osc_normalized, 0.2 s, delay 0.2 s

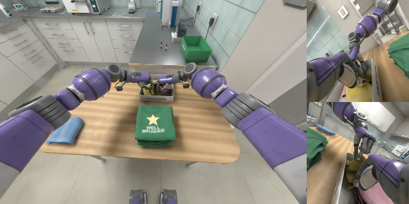R 620 -43 841, -1 27 -96, 33 91 26, 0, tips 15 37 123, 17 54 124, 7 45 63, -10 43 56. L 606 17 881, 11 -42 -90, -23 87 -44, 0, tips 15 -39 123, 16 -56 125, 7 -45 62, -10 -43 56. Base. Head 0 52. Camera 160 0 1311, 62 0 -78, 0 -100 0

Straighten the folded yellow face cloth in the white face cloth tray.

[0.006, 0.006, 0.005, -0.047, 0.015, -0.002, 1.00, -0.001, -0.043, 0.012, -0.009, 0.053, 0.008, 0.000, -0.011, 0.034, 0.000, -0.008, 0.036, 0.000, 0.000, 0.000, 0.000, 0.000, 0.000, 1.00, 0.000, 0.000, 0.000, 0.000, 0.000, 0.000, 0.000, 0.000, 0.000, 0.000, 0.000, 0.000, 0.000, 0.000, 0.000, 0.000, 0.000]
